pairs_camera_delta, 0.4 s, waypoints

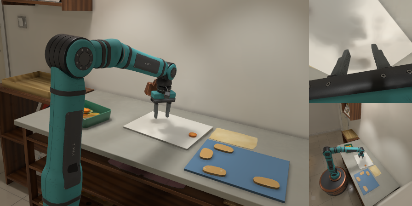R 35 59 1392, -7 94 34, -93 6 -37, 50. Camera 600, 7 -94 -33

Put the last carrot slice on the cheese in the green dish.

position x=+161 y=+29 z=-50 rotation rx=-0.3 ry=+0.1 rz=-0.5
